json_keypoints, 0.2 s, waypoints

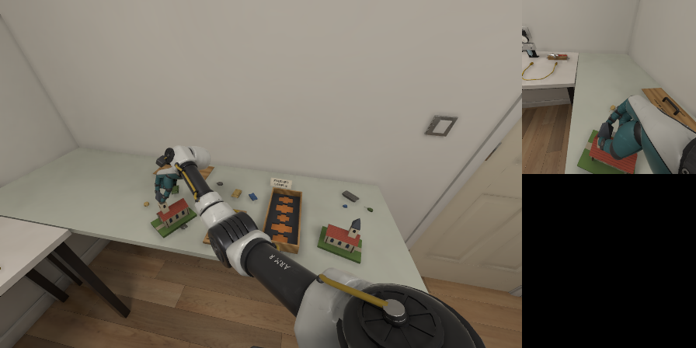R 712 -127 149, -6 50 -86, 98 17 2, 12, tips 16 27 124, 15 63 126, 6 45 63, -10 43 56, -22 41 51. Base. Head -40 34. Camera 83 -60 649, 60 -53 -60, -64 -76 3
{"arm": {"points": [720.2, -186.7, 252.3, 696.7, -129.8, 148.1, 728.2, -124.3, 148.9], "thumb": [15.7, 27.1, 124.4], "index": [15.1, 63.3, 125.7], "middle": [6.5, 44.8, 63.1], "ring": [-9.8, 42.9, 56.0], "little": [-21.7, 41.3, 50.6]}, "base": [0.0, 0.0, 0.000], "head": [-0.701, 0.601]}

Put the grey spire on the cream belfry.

{"arm": {"points": [720.6, -185.2, 245.5, 702.7, -128.2, 141.0, 722.4, -124.6, 141.5], "thumb": [16.1, 36.5, 122.4], "index": [16.7, 52.7, 122.9], "middle": [6.4, 44.9, 63.1], "ring": [-10.1, 42.3, 55.8], "little": [-21.3, 41.3, 50.5]}, "base": [-0.1, 0.0, 0.000]}
